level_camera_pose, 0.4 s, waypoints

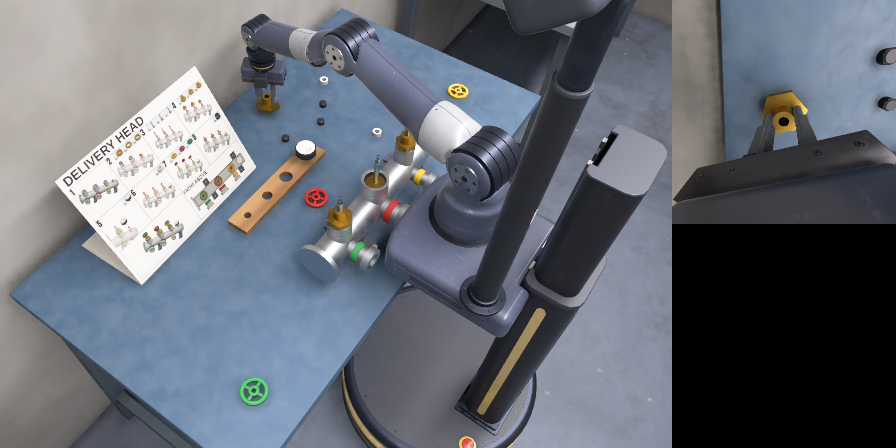R -169 1186 1277, 1 100 5, 99 -1 -13, 29. Base. Camera 2026, 1 81 58, 100 -2 0
R458797569501600505599499487029 B500500500

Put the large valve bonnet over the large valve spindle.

R458796569501600505599499487000
